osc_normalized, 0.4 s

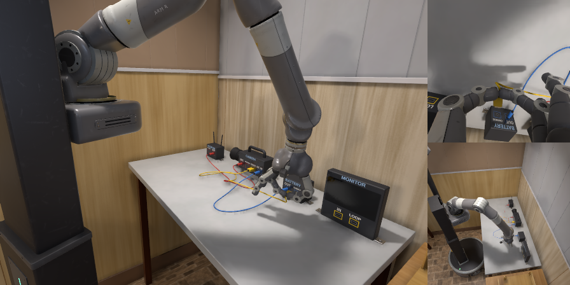R 425 -437 90, 13 8 -99, 3 100 9, 0, tips 0 -12 158, 30 96 175, 0 9 160, -30 96 175. Base. Camera -277 -614 462, 80 53 -27, 56 -83 2

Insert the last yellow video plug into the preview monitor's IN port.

[0.013, -0.552, -0.080, 0.009, 0.010, -0.356, 1.00, 0.000, 0.010, -0.007, 0.000, 0.000, 0.000, 0.000, -0.019, -0.010, 0.000, -0.007, 0.003, 0.000, 0.000, 0.000]
